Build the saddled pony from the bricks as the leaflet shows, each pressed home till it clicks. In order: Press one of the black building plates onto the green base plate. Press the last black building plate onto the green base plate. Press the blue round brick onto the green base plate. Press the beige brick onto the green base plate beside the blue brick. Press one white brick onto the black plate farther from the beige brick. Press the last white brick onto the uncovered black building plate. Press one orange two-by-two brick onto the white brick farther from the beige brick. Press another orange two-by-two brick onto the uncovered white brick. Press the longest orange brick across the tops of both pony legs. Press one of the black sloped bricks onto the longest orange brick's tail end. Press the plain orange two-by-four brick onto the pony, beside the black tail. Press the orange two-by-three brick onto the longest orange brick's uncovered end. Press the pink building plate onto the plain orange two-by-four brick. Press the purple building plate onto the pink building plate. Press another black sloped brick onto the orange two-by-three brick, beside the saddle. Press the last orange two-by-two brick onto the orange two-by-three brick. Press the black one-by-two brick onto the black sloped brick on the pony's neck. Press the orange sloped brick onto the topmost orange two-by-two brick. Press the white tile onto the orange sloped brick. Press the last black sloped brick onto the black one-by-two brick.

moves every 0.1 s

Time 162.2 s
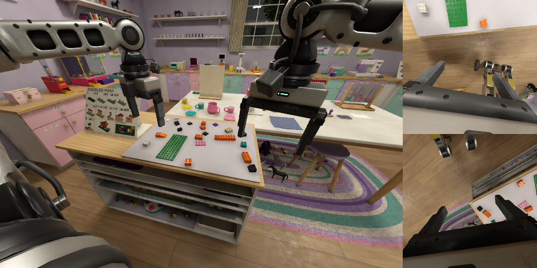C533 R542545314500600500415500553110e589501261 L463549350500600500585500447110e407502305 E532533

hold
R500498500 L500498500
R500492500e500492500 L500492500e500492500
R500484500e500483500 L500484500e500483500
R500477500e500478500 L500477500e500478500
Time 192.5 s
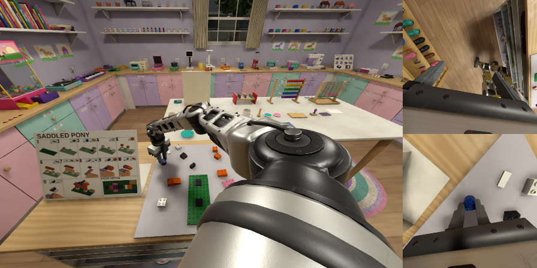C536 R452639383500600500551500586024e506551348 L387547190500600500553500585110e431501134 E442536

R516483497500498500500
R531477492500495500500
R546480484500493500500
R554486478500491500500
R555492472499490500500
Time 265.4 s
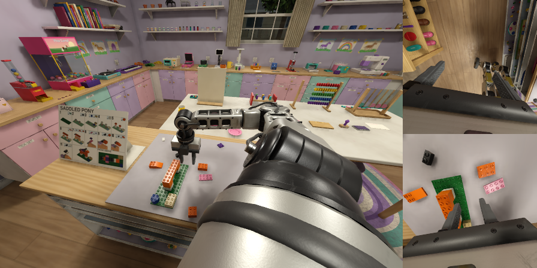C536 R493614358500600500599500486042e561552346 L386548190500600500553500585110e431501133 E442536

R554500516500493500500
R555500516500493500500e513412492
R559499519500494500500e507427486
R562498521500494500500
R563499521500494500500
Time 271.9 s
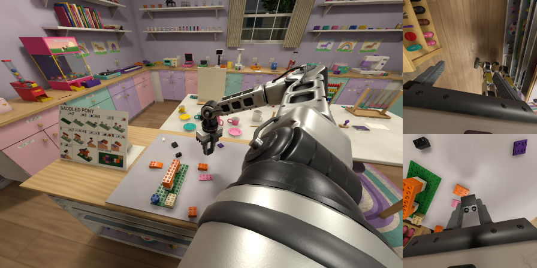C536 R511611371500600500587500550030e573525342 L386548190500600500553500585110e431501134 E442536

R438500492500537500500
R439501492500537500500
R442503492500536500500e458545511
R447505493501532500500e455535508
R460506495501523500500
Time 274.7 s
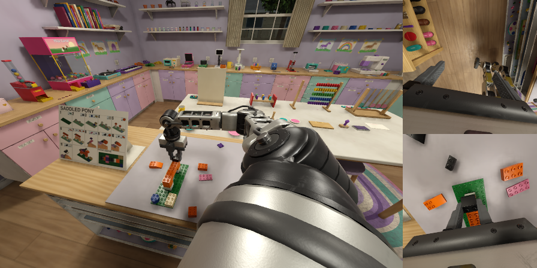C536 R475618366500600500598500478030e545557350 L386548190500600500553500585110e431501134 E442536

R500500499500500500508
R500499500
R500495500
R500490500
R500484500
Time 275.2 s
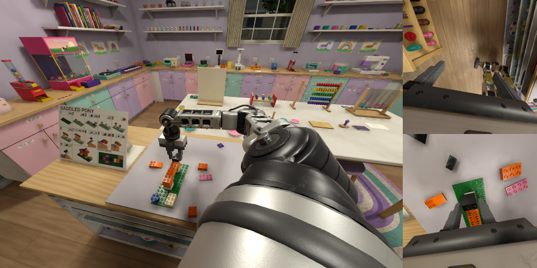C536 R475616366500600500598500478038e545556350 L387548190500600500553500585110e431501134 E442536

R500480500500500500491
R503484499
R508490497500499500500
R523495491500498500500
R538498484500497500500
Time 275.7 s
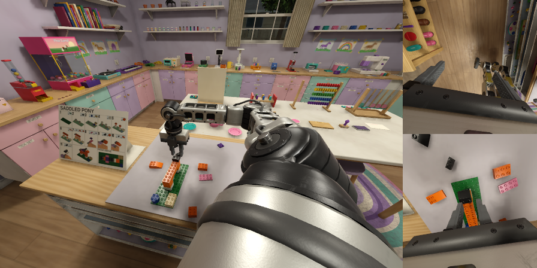C536 R480608364500600500598500480029e551551350 L387548190500600500553500585110e431501133 E442536

R550500479499496500500
R557500476499495500500
R560500474500494500500
R561501473500494500500
R561505474499495500500e524440470
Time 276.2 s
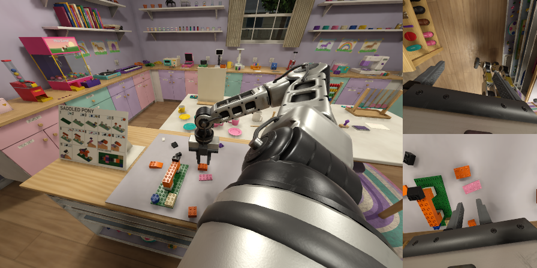C536 R511609351500600501599500490029e574520340 L386548190500600500553500585110e431501134 E442536

R561509475499495500500e519451469
R560515475500495500500e510461474
R560521475500495499500e504471481
R560524475499495500500
R560525475499495500500
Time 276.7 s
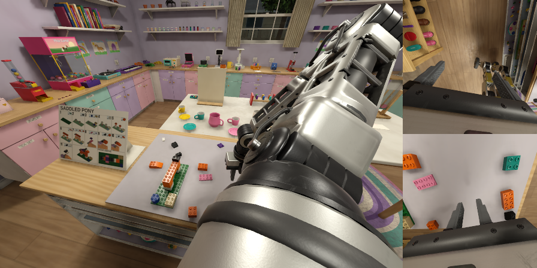C536 R545618336500600500600500499029e580500328 L387548190500600500553500585110e431501134 E442536

R558524475500495499500
R553521477500496500500
R540516483500497500500
R525510489500498499500
R512505494
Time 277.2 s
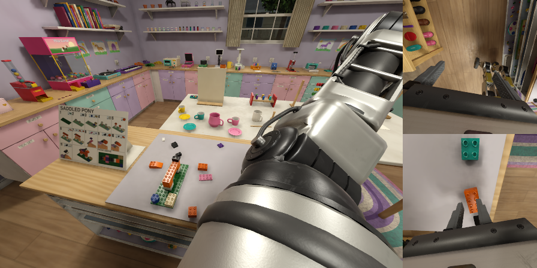C536 R569628326499600500600501507029e586503322 L386548190500600500553500585110e431501134 E442536

R504501498
hold
hold
R499505500
R499510499
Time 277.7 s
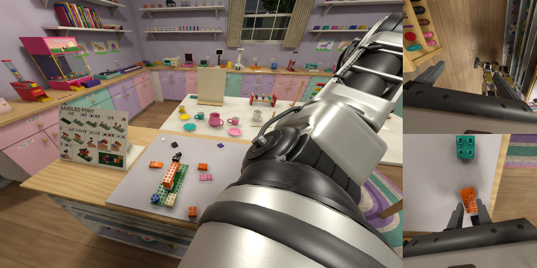C536 R570629325500600500600500507029e587504322 L387548190500600500553500585110e431501134 E442536

R500510500
R500507500500501500500
R500503500
hold
hold
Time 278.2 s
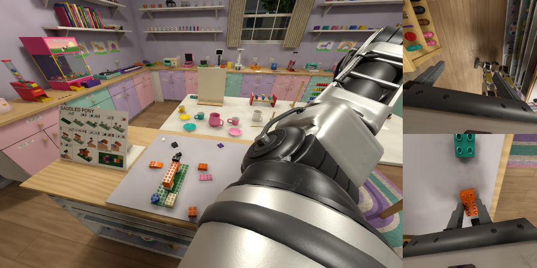C536 R570632325500600500600500506029e588507323 L386548190500600500553500585110e431501134 E442536

R500501500500500500471
hold
hold
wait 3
R500497500
R497491501
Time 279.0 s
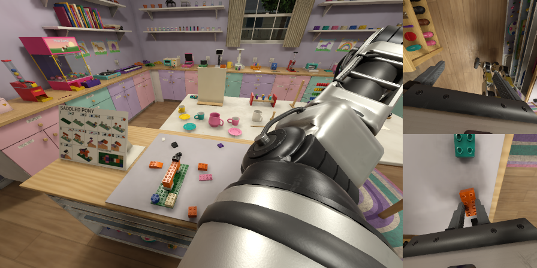C536 R570632325500600500600500506024e588507322 L386548190500600500553500585110e431501134 E442536

R488482504
R476475508500502500500
R461470513500504500500e479476507
R448468516500504500500e478479508
R441467517500504500500
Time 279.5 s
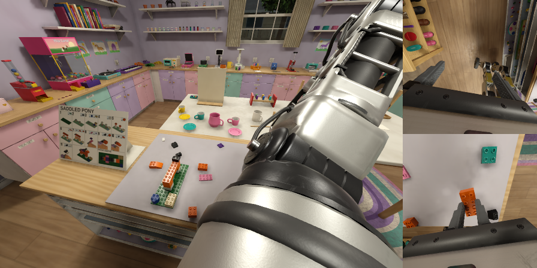C536 R553618331501600500600499501024e579496325 L386548190500600500553500585110e431501134 E442536

R439468519500505501500
R439473519500505501500
R439479519500505501500
R438487520500505501500
R439494519500505501500
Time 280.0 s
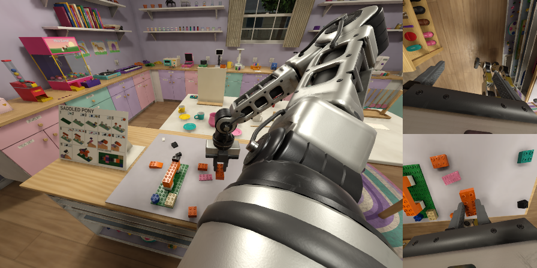C536 R520604341500600499600500492024e575504334 L386548190500600500553500585110e431501134 E442536

R443498518501505500500
R447499517501504500500
R449500517501504501500
R448501517501504501500e462577514
R449502516501504500500
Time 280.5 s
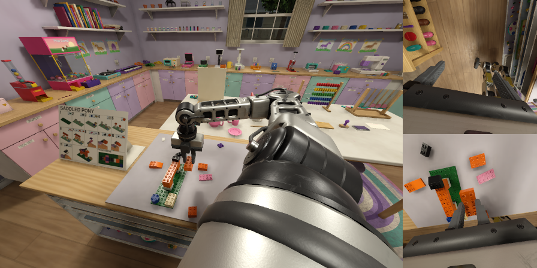C536 R490604350500600499599500483024e562545348 L386548190500600500553500585110e431501133 E442536

R452503514501503500500
R462506510500503500500
R478508506
R491507503
R497504501
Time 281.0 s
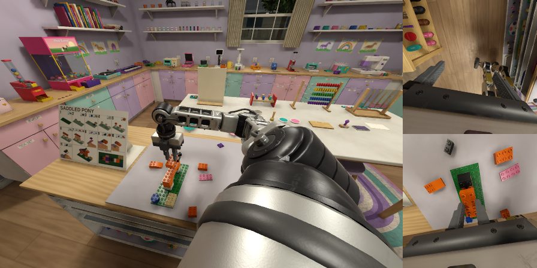C536 R473607356500600500598500479024e544560349 L386548190500600500553500585110e431501134 E442536

hold
hold
hold
hold
R501504500
R501509499
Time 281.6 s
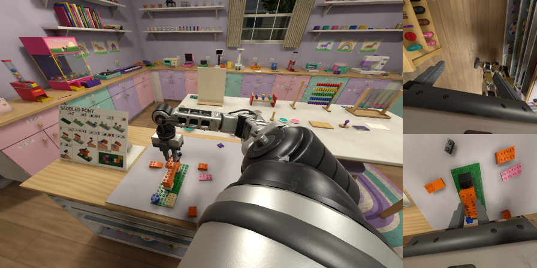C536 R473608355500600500598500479024e544560349 L386548190500600500553500585110e431501134 E442536

R500514499
R500515500
R500511500
R500506500
R501502500
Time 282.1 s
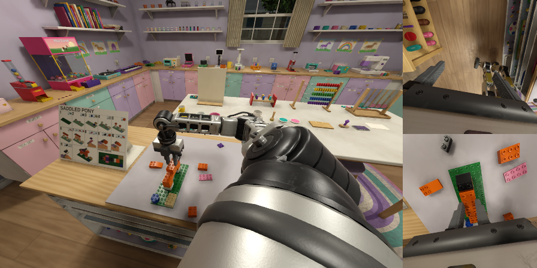C536 R473613355500600500598500479024e545562348 L386548190500600500553500585110e431501134 E442536

R501502501
R501502502
R500502502
R499502501
R499503500
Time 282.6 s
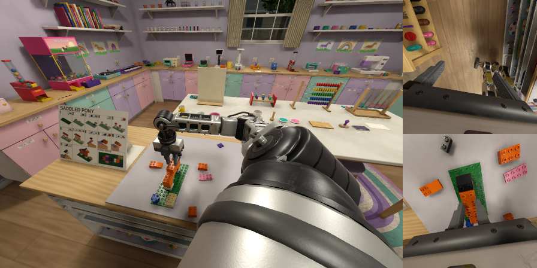C536 R473614356500600500598500479024e545562348 L386548190500600500553500585110e431501134 E442536

R499510500
R500518500
R500519500
hold
hold
hold
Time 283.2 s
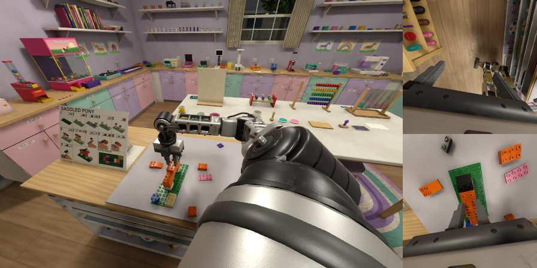C536 R473615357500600500598500479024e544562349 L386548190500600500553500585110e431501134 E442536

R500509500
R500501500
R500500500
R500500500500500500512
hold
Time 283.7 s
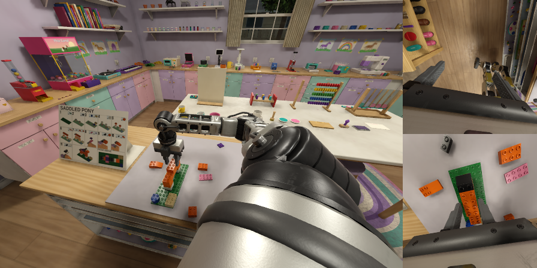C536 R473614356500600500598500479037e545562348 L387548190500600500553500585110e431501134 E442536

hold
hold
R500499499
R500497500
R500494500
R501489500
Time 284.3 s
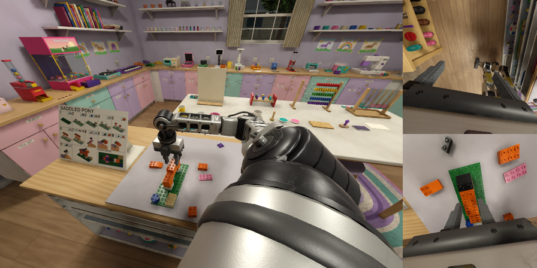C536 R473613356500600500598500479036e545562348 L386548190500600500553500585110e431501134 E442536

R502487501500497500500
R509490504500487500500
R516494507500476500500
R523497509500467500500
R527499511500460500500
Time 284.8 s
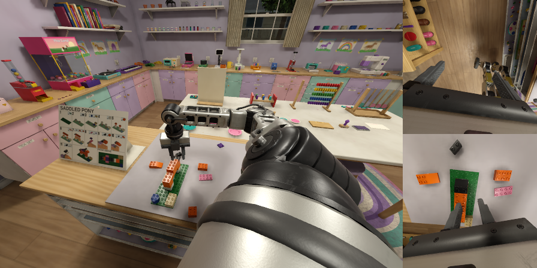C536 R481608359500600500598500520036e551555349 L387548190500600500553500585110e431501134 E442536

R529500512500457500500
R529502512500456500493
R529509512500456500500
R529518512500456500500
R529530512500458500500
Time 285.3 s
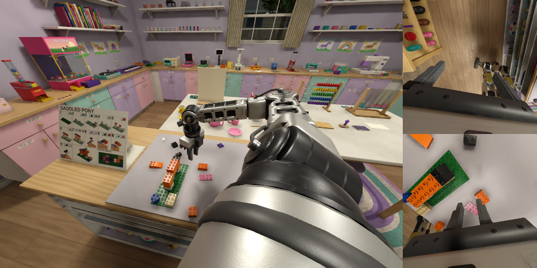C536 R498614366500600500551500586029e564542347 L386548190500600500553500585110e431501134 E442536

R526539511500461500500
R520536508500470500500
R513527505500481500500
R506514502500490500500
hold
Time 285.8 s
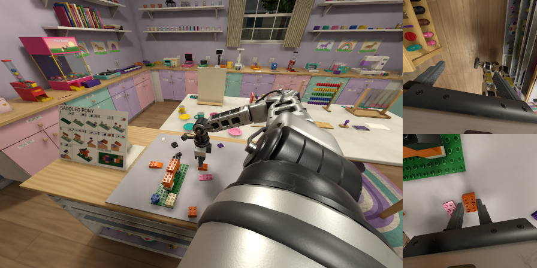C536 R505628369500600500512501599029e566541346 L386548190500600500553500585110e431501134 E442536

R500500500
hold
R499501500
R499505500
R499509499500501500500
R499509499
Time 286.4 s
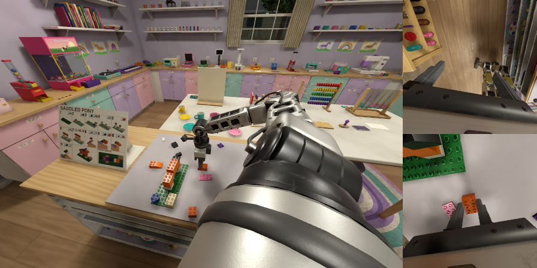C536 R505631369500600500513500599029e566543346 L387548190500600500553500585110e431501134 E442536

R500507500
hold
hold
hold
R500501500500500500471
hold
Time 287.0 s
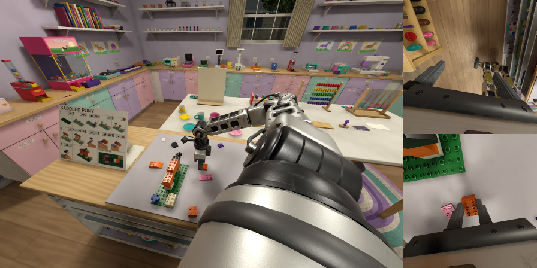C536 R505632369500600500514500599024e565544346 L386548190500600500553500585110e431501134 E442536

hold
hold
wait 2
R499491499500501500500
R497478498500504500500
R490462494500513500500
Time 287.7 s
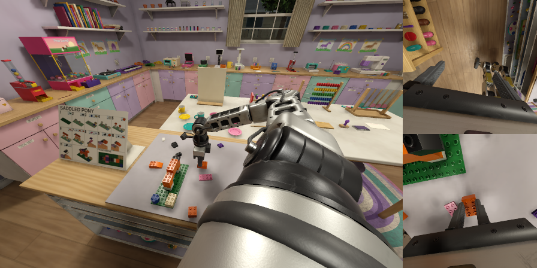C536 R504625368500600500519500598024e566541346 L386548190500600500553500585110e431501134 E442536

R483452487499523499500
R476450483500533499500
R471457479500540500500
R469473477500542500500
R468488477499543500500
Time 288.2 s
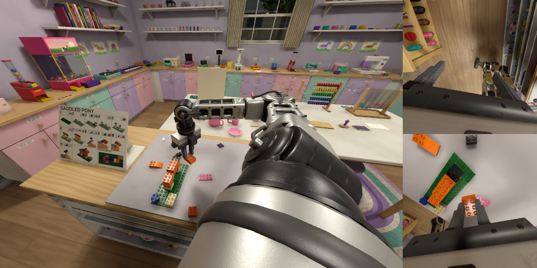C536 R489604357500600500577500564024e562544348 L386548190500600500553500585110e431501134 E442536

R468497478500544500500
R468500478500544500500
R469501478500543500500
R472502480500539500500
R479506485500529501500
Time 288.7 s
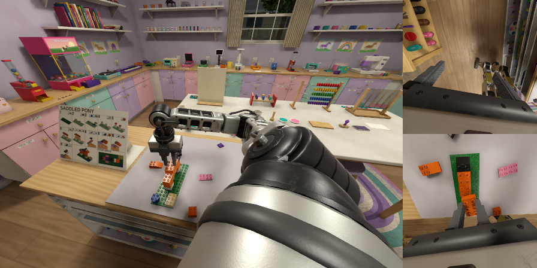C536 R473604346500600500600500491024e545560349 L387548190500600500553500585110e431501134 E442536

R487511490500519501500
R494508495500509500500
R498503499
hold
R500500500500500500500
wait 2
R500504500
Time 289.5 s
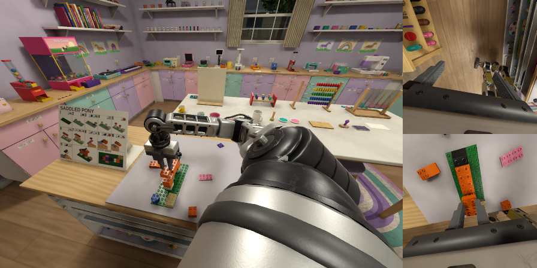C536 R470607344500600500598500479024e541564348 L386548190500600500553500585110e431501134 E442536

R501509499500501500500
R501514499
R500515499
R500511500
R500506500
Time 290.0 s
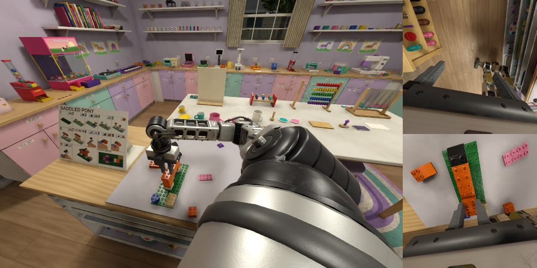C536 R470613344500600500598500478024e542566347 L387548190500600500553500585110e431501134 E442536

R501502500
R501502501
R501502502
R500502502
hold
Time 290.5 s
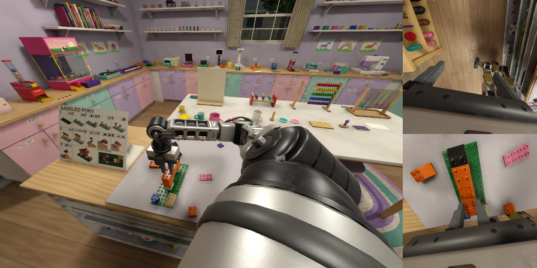C536 R470614344500600500598500479024e542566347 L386548190500600500553500585110e431501134 E442536

R499502500
R499508500
R500515500
R500515500
hold
hold
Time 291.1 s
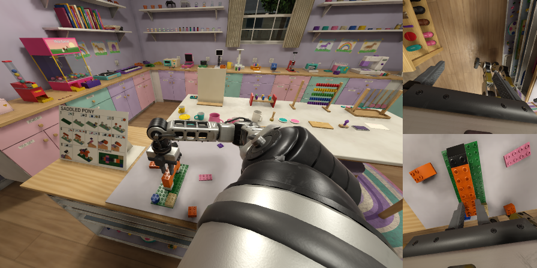C536 R470615345500600500598500479024e542566347 L386548190500600500553500585110e431501134 E442536

hold
R500507500
R500501500500500500512
R500500500
hold
R500499499
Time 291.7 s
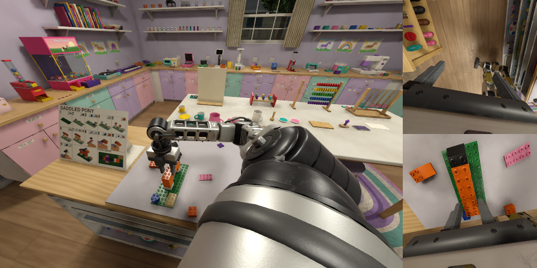C536 R471614344500600500598500479036e542566347 L387548190500600500553500585110e431501134 E442536

R500498500
R500493500
R501487500
R506486502500499500500
R515489504500497500500
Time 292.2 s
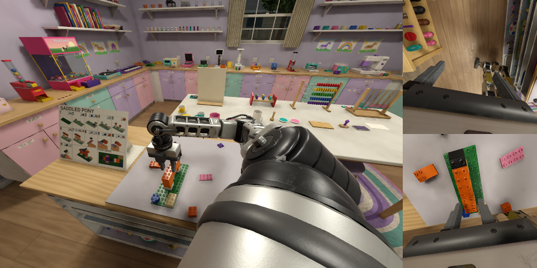C536 R473609345500600500598500480036e543564347 L387548190500600500553500585110e431501134 E442536

R529494507499494500500
R541500511499492500500
R549508513500491500500
R553518514500490500525
R551530513500490500500
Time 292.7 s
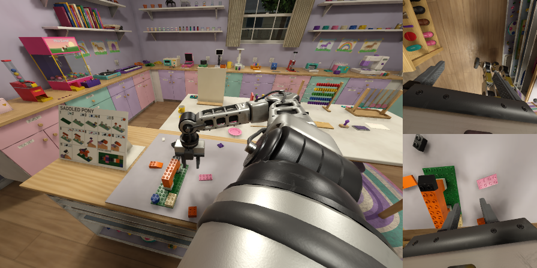C536 R497614351500600500600500496059e565543347 L386548190500600500553500585110e431501134 E442536

R545539512500491500500
R532536509500494500500
R520526506500496500500
R509514503
hold
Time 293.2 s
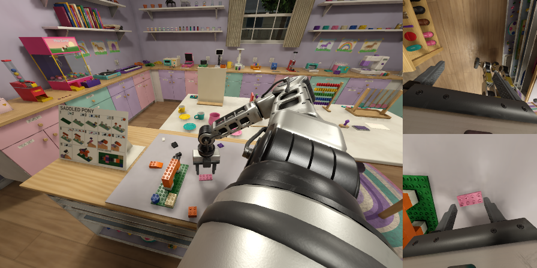C536 R510629354500600500600500505061e569532345 L386548190500600500553500585110e431501134 E442536

hold
hold
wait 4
R499507500
R500513499
R501515499
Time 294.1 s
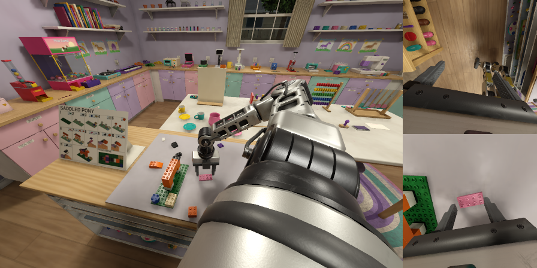C536 R510631354500600500600500505061e569535345 L387548190500600500553500585110e431501134 E442536

R500514500
R500509500
R500504500
hold
hold
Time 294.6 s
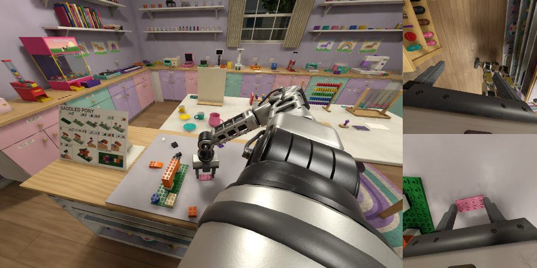C536 R510635354500600500600500505061e568539345 L386548190500600500553500585110e431501134 E442536

R500501500500501500460
R500501500500501500460
R500501500500500500460
R501501500500500500490
R501501500500500500490
R501501500500500500490
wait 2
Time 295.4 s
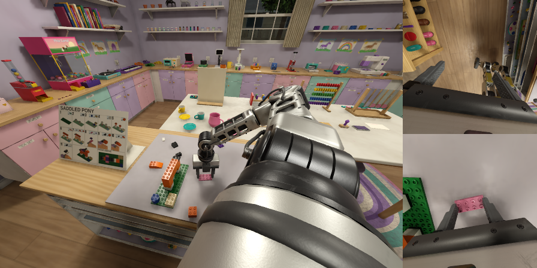C536 R510635354500600500600500504056e568538345 L387548190500600500553500585110e431501134 E442536

hold
hold
R501490499
R499478500
R490462501500502500500
R479452501500504500500
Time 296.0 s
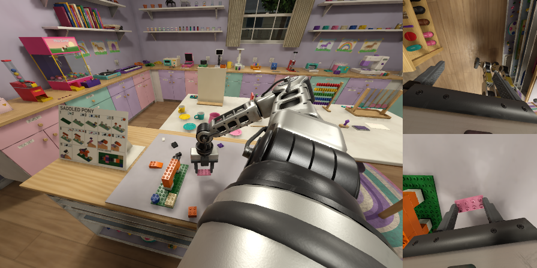C536 R507623354500600500600500502056e569532345 L386548190500600500553500585110e431501134 E442536

R461451502500507500500
R445457502499511500500e478556507
R439473503499513500500e456569508
R440490503500512500500
R454501501501509500500
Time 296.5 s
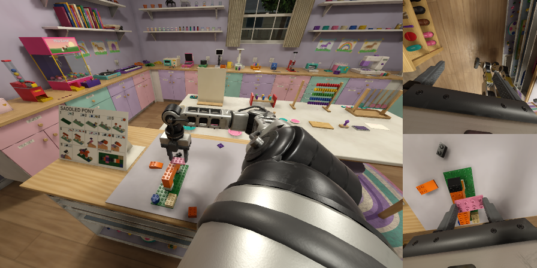C536 R478608355500600499598500482056e553557348 L387548190500600500553500585110e431501133 E442536

R471505500501505500500
R486504500
R496502500500501500500
hold
R500500500
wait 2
